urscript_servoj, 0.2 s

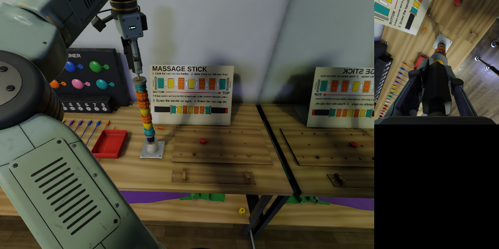R joints -68 121 79 66 67 106 -135, 728 276 395, 9 5 -99, -77 -63 -10, 27. Torso joints 616. Base. Head 11 42. Camera 238 17 623, 73 15 -67, 20 -98 0
servoj([-1.1795, 2.1169, 1.3856, 1.1477, 1.1767, 1.8524, -2.3480])
rq_move(197)
set_torso([0.616])
set_base([0.000, 0.000, 0.0000])
set_head([0.2007, 0.7281])

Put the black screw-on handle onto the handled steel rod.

servoj([-1.1583, 2.1102, 1.3999, 1.1185, 1.1720, 1.8737, -2.3378])
rq_move(255)
set_base([0.000, 0.000, 0.0001])
set_head([0.1992, 0.7280])
